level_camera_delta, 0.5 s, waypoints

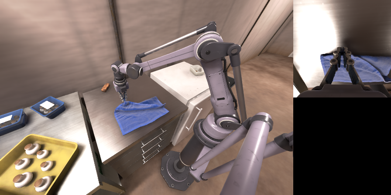R -153 459 474, -4 100 7, 88 0 48, 5. Camera 521, 0 69 73, 100 0 0

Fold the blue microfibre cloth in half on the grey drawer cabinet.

R528443447523521509501
